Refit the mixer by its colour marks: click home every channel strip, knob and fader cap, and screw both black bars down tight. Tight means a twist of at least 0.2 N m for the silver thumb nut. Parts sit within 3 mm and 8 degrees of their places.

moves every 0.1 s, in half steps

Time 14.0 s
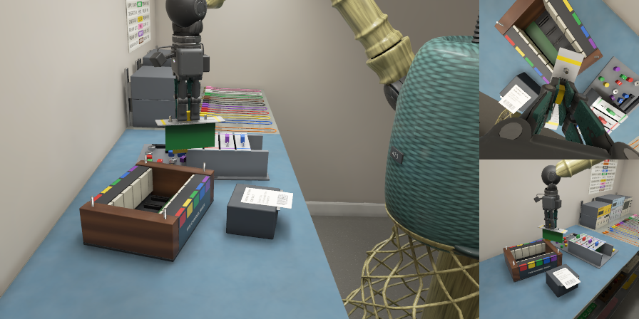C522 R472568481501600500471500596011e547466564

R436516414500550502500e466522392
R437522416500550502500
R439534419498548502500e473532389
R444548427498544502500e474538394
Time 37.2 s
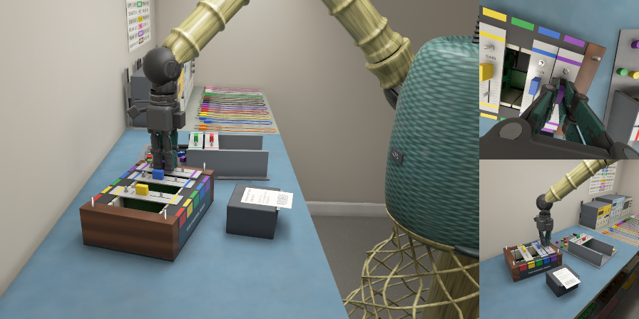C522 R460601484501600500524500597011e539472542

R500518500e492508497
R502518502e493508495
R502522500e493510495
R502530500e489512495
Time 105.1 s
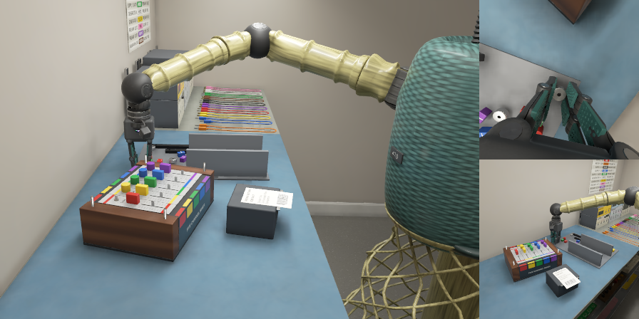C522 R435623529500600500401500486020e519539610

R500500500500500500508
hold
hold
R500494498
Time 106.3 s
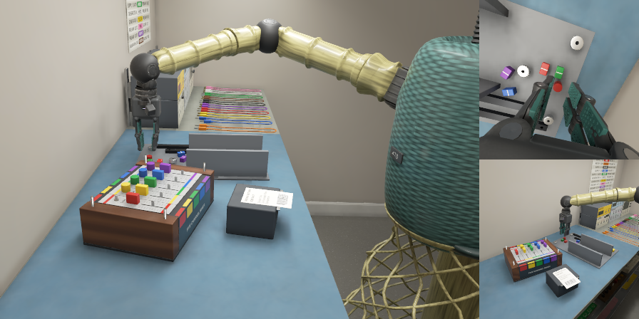C522 R435614553500600499400499494029e529536625

R500524518502502500500e503510508
R501510506e500506502
hold
hold
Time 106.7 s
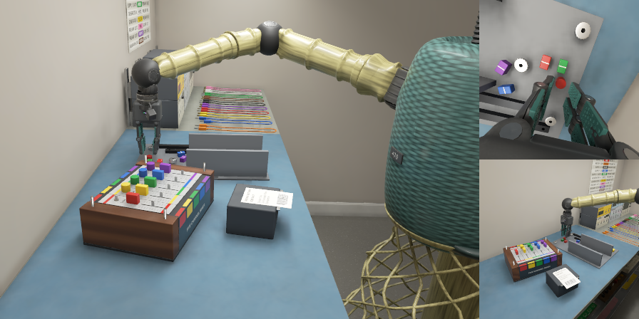C522 R435618555500600500400500495029e530538626

R500498498500500500497
hold
R500500498
R502510500
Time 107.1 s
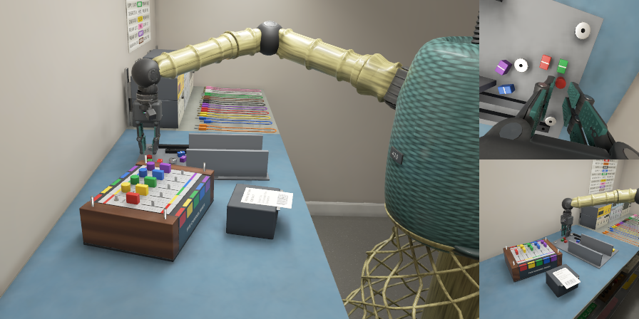C522 R435618555500600500400500495025e530538626

R504520499
R502526500
R500524500
R500514498
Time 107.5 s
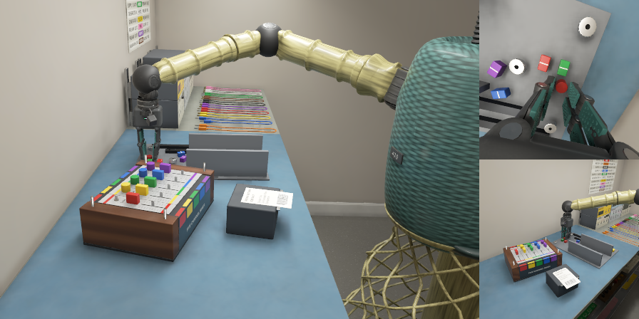C522 R435623555500600500400500495025e530539626

hold
hold
hold
R502500500500500500474
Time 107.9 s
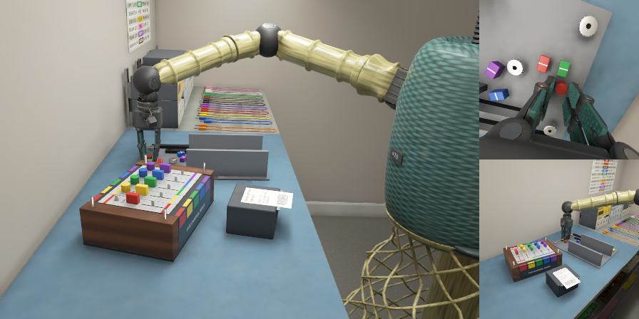C522 R435623555500600500400500495025e529540626

hold
hold
hold
hold
hold
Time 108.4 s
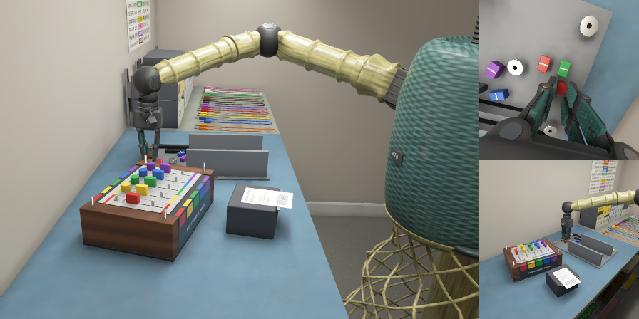C522 R436623555500600500400500495018e530540626

R500482500
R500452498e504486501
R501422494500502500500e506472499
R502402486500506500500e505460493
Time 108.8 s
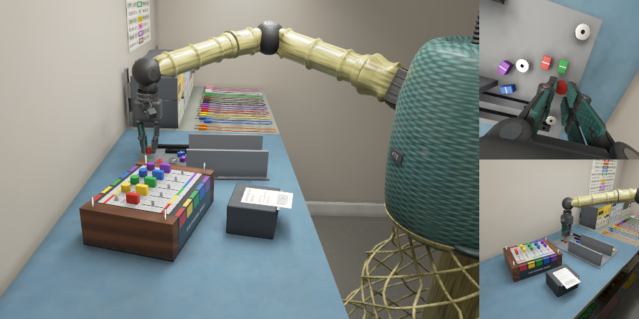C522 R435614555500600500400500496018e531536626

R504402465502516500500e497458480
R504412441502528498500
R505434417500538498500
R507458400500546500500e472466443
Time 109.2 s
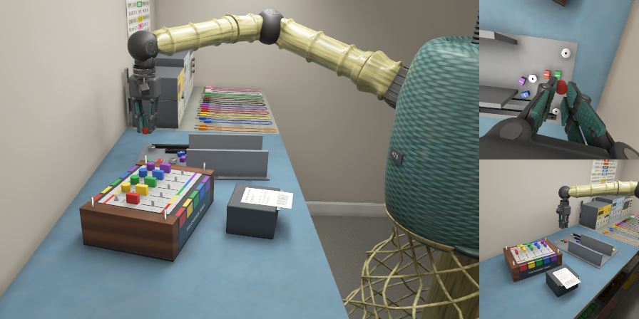C522 R436596544500600500401500515018e529527620

R508480392500552500500e468476438
R508494390500552500500e467482434
R508500388498554500500e469482429
R508500390498554500500e470482427
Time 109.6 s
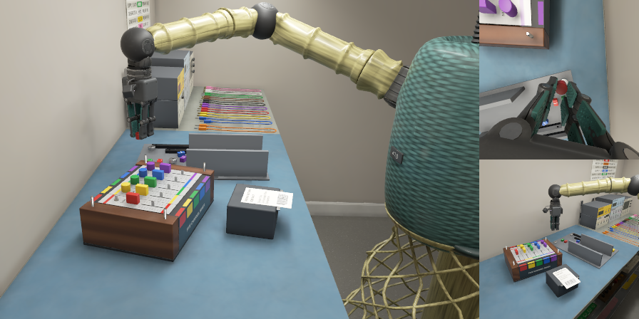C522 R438593523500600501412500547018e522522605

R508498390500552500500e472480423
R508500390500552500500e473482419
R510500388500554500500e475484415
R510500390500554500500e481484418
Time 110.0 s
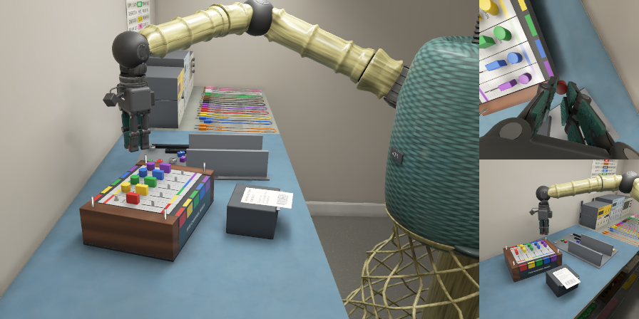C522 R440594496501600501441500581018e516518587

R508498390498554500500e480484412
R508500390498554500500e484486409
R508498390500554502500e486490407
R508498390500552502500e490492405
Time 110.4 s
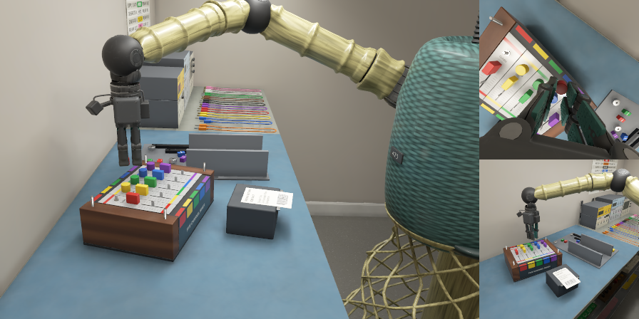C522 R441594475501600500473500596018e512515567

R508500390500552500500e494494404
R508500392498552500500e495496402
R508504406498546502500e499498417
R507510430500534502500e500504436
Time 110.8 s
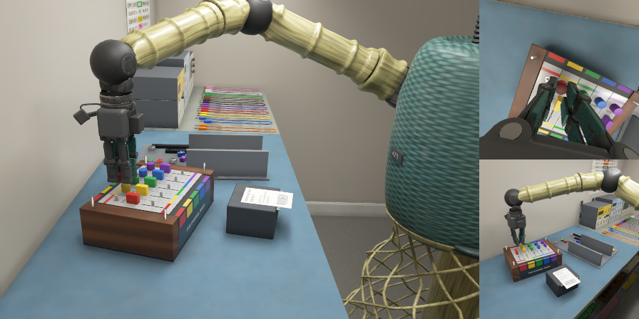C522 R443594450501600501516499599018e511514546

R503510459500520500500
R500506484
hold
hold
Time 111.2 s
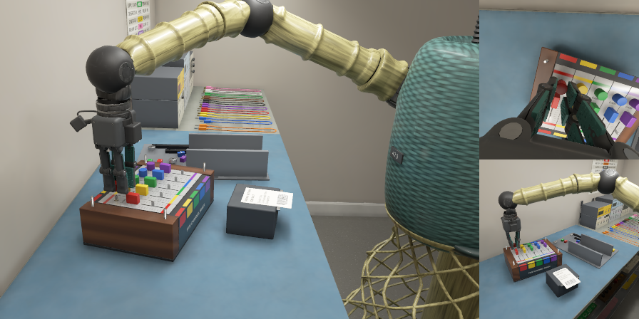C522 R443595445501600501524499597018e511515541

R502498500
hold
R502502500
R502508500
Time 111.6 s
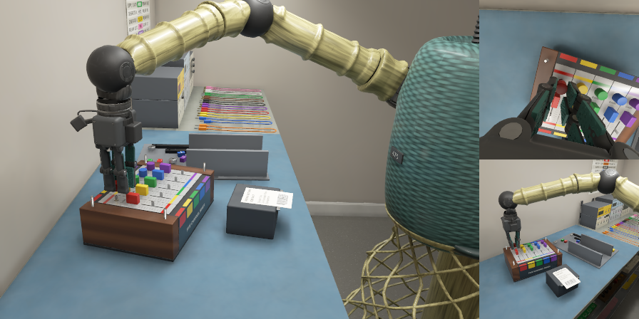C522 R443595444501600501524499597018e511515541

R500516500
R500520500
R502522500
R502522500
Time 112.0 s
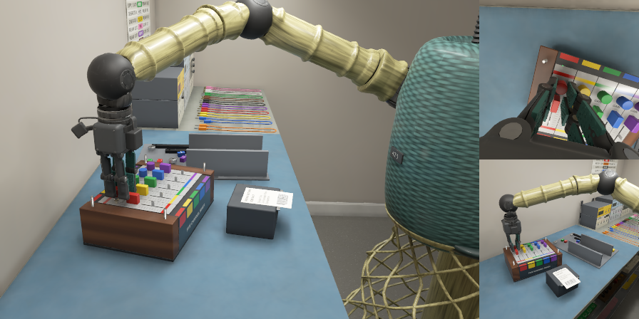C522 R443599445501600501524499597018e510516541

R502530500
R502538500
R502530500e494518503
R502532500
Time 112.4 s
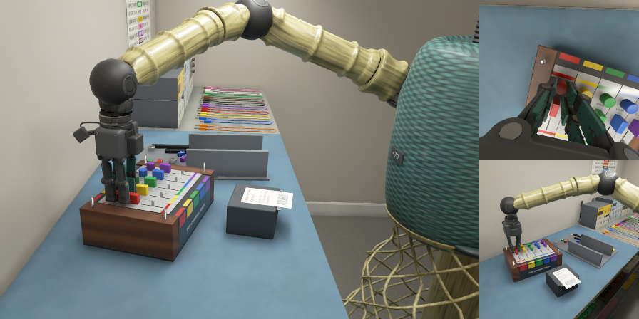C522 R443601445499600500524500597018e510517541

hold
hold
R502522500
R500514500
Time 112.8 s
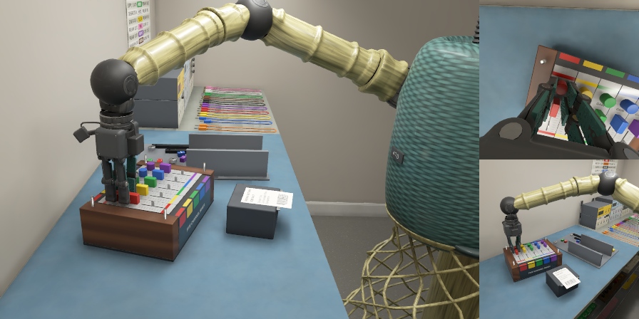C522 R443601445499600500524500597018e510517541

R502504500
R502496500
R502496500500500500500
hold
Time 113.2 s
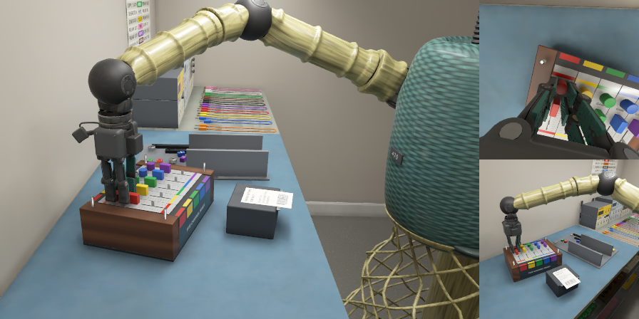C522 R443601445500600500524500597018e510517541

hold
R502496498500500500510
R502496500500500500507
hold
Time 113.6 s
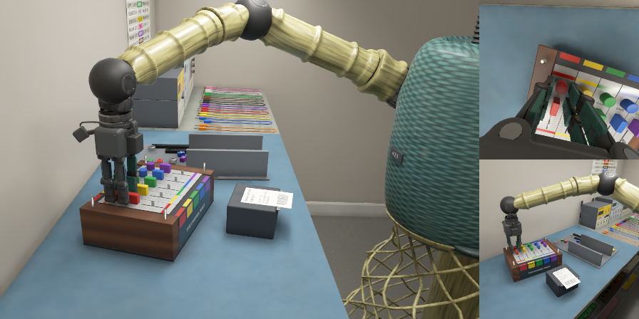C522 R444601445501600500524500597025e510517541

R500498500
R500482498
R500454500e506482499
R508428511500504500500e512468515
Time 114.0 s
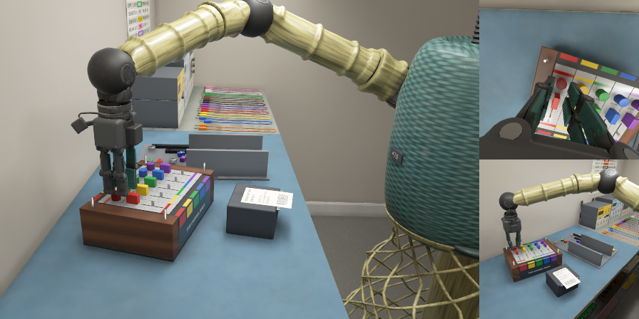C522 R444594445501600500525500597025e511515541

R519420534500508500500e517454538
R532436558500514500500e523448566
R545468581500520500500e524452588
R553492594500522500500e527458601
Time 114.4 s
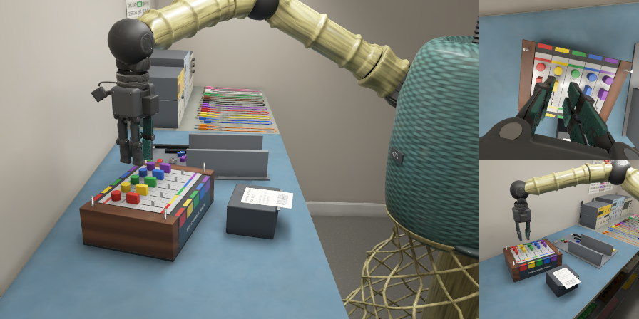C522 R451584458500600500536500593025e516505554

R553498600500524498500e530464603
R553500598500524498500e533470599
R553500598502524498500e537472596
R553502598502524498500e540474594
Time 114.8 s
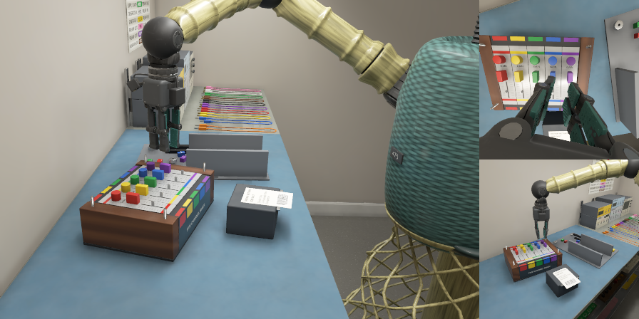C522 R463583479500600500552500586025e523497576

R555500598500524498500e544476593
R555500598500524498500e549480595
R555500598502524500500e550484592
R555502598502524498500e552488590
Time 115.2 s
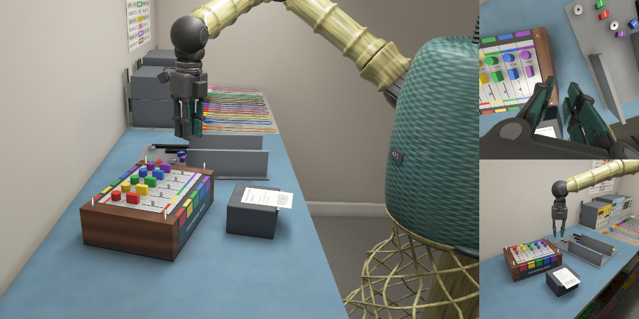C522 R473584498499600500564500577025e533493597

R553500598500524498500e556492589
R553500598500524498500e560496589
R553500598502524498500e564500586
R553500596502524498500e565504584
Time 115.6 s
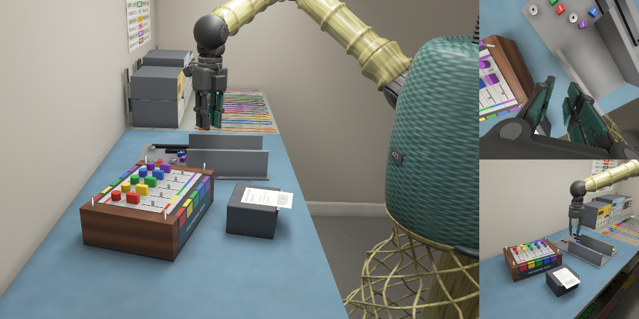C522 R484583519500600500577500564025e546491616

R553502596502524500500e570508586
R553502596502524500500e572514585
R555502598502524498500e576522587
R555504598502524498500e578530585
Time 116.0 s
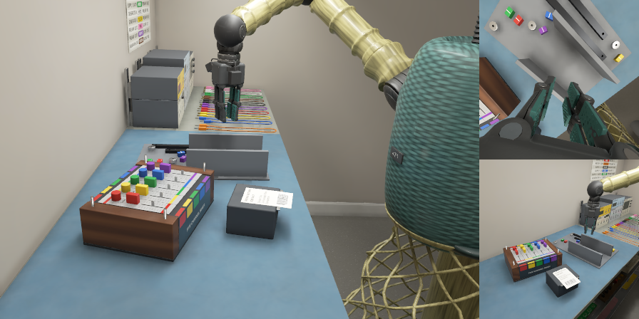C522 R496584540500600500587500549025e562495635

R553508596500524498500e580538584
R553514596500524498500e582550584
R553520596502524500500e581560580
R553530594502522500500e578572574
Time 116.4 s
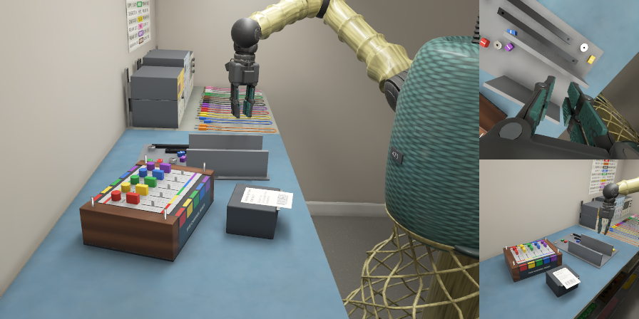C522 R507586560499600499594501533025e580506654

R550538590502522498500e576588575
R545552583502520498500
R540568575502520500500
R534580562502516500500e549620548
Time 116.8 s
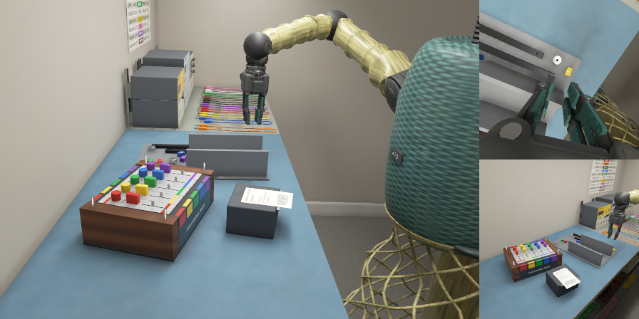C522 R518599580499600499599501517025e596527669

R526592547502512498500e533622538
R518588530e519584520
R508572515502504500500e507542507
R504546503e500518502
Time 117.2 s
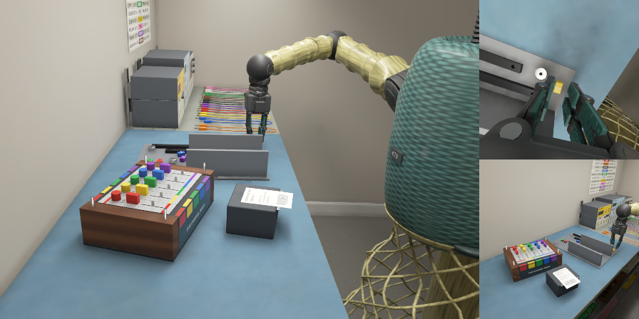C522 R521616586500600499599500512025e601546674

Re498504498
hold
R500498498
hold
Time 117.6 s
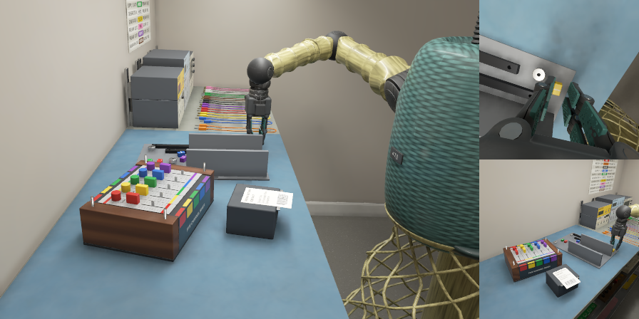C522 R521617586500600500599500512025e601547674

R500500498500500500496
hold
hold
hold
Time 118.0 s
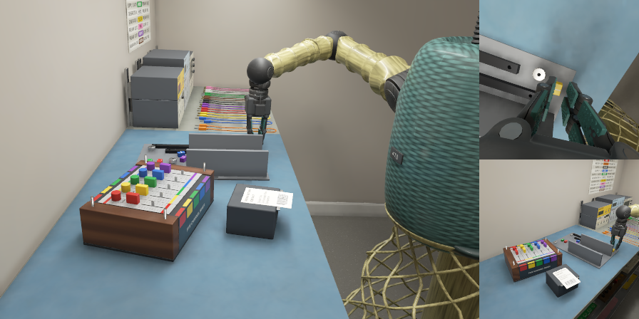C522 R521618586500600500599500512021e601546674

R500506498
R496516497500498500500
R496524497500496500500
R497526496
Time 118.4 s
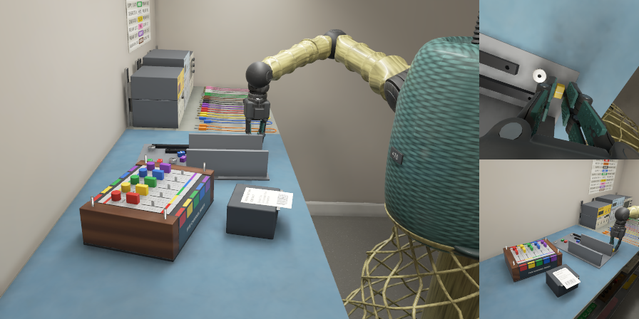C522 R520621585500600500599500514021e600545674

R500520498
hold
R500500500
hold
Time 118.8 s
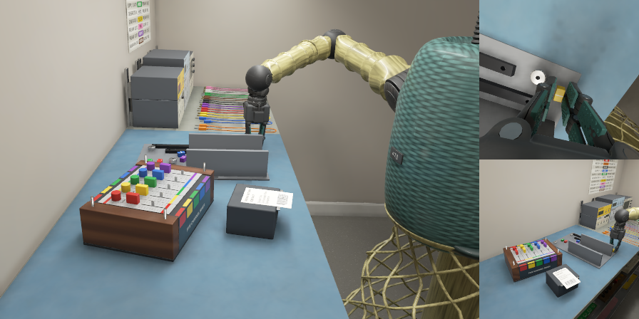C522 R520623585500600500599500514021e599545674

hold
R500500498500500500479
hold
hold
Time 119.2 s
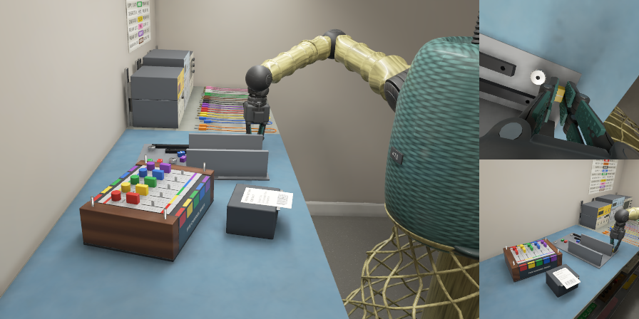C522 R520623585500600500599500514014e599545674

hold
R500482498
R499454496
R496428486502498500500e496474497
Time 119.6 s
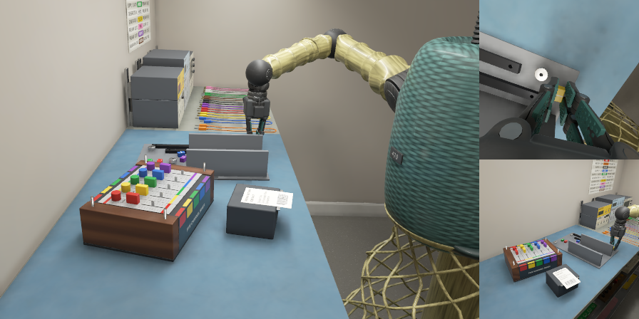C522 R520617585500600500599500514014e600544674

R491410475502494500500
R482408458500490500500
R476416439500484500500
R470432423500480500500
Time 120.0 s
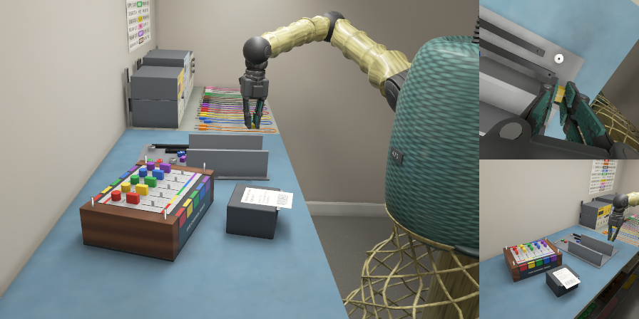C522 R516598574500600501597500523014e593528668

R464450412500478498500e425398435
R460468406500476500500e418414428
R457484403498476500500e413426421
R457492401498476500500e415440420
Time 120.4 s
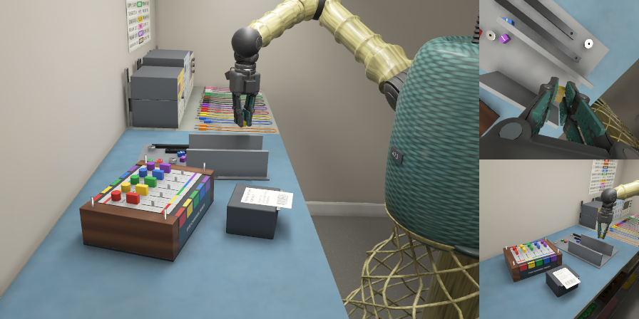C522 R507592554501600501592499540014e575507652

R458498399498474500500e417452420
R458500399498474500500e419462418
R457500401498474500500e423470417
R457502401498474502500e425478417
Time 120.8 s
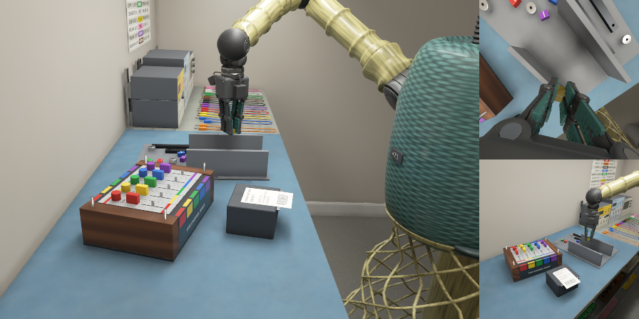C522 R498592533501600501582499557014e557498633

R457502401498474502500e429484417
R457500401498476500500e433490416
R457500401498476500500e436494414
R457500399498474502500e438500413
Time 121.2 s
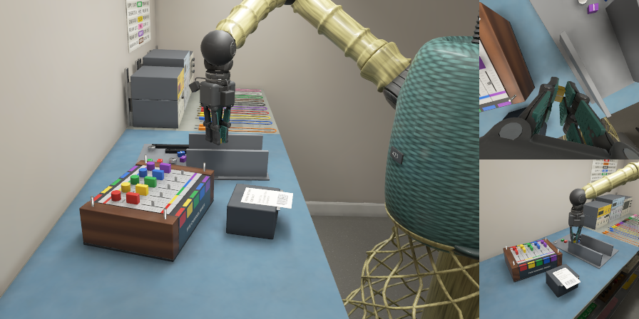C522 R489592511501600501570499571014e542495614

R457502401498474502500e440506413
R457502401498474500500e444508414
R457500401498474500500e448512412
R457502401500476502500e450516412
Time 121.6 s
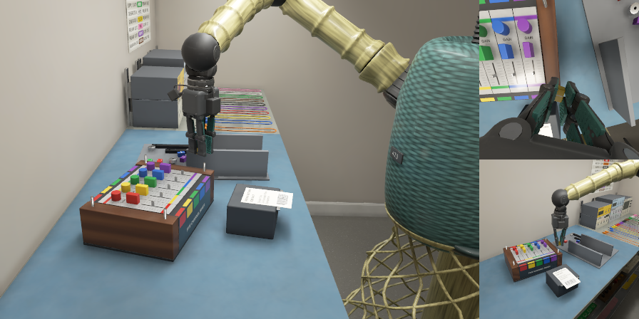C522 R481592492501600500557499582014e530496594

R455502403500476502500e454518411
R455502401498474502500e458520411
R455504401498474502500e460526408
R457506403500474502500e464528410
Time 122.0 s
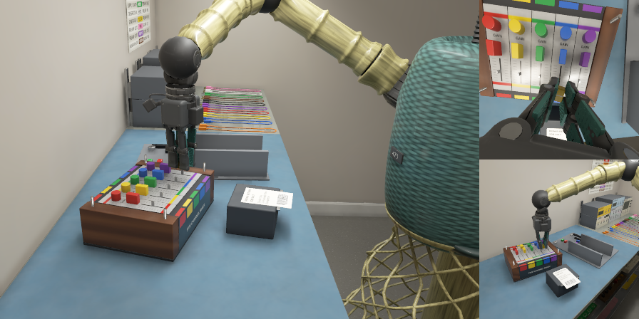C522 R472592470501600501541499591014e520501574

R457506405500476502500e468530411
R463508416498480502500e474530421
R470512437498484502500
R481512464498490502500
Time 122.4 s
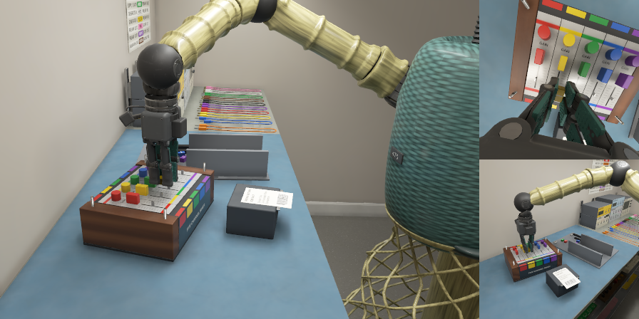C522 R465594452501600501526499596014e515507557

R490506487
R496500501500498500500
hold
hold
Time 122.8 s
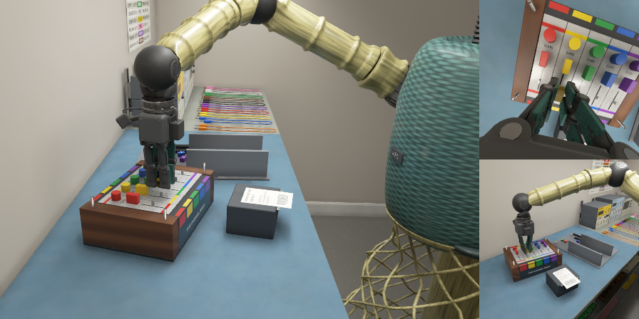C522 R463595450501600500524500597014e514508555

R500510500
R500520500
R500524500
R500520500
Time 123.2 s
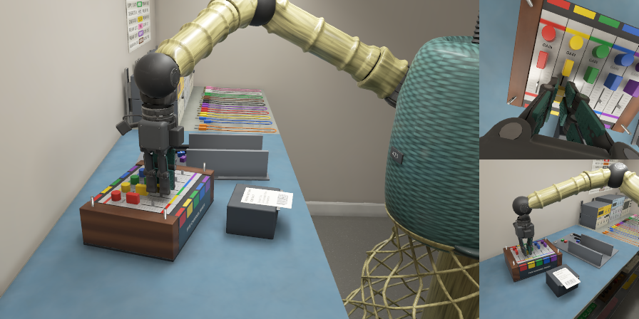C522 R463599450501600501524499597014e514509555

R502522500e494514503
R502528500e492518503
R502530500
R502532500
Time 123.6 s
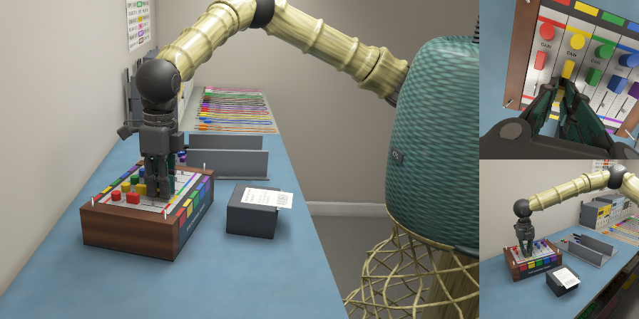C522 R463601451500600500524500597014e513511555

R502534500
hold
hold
R502524500
R502516500
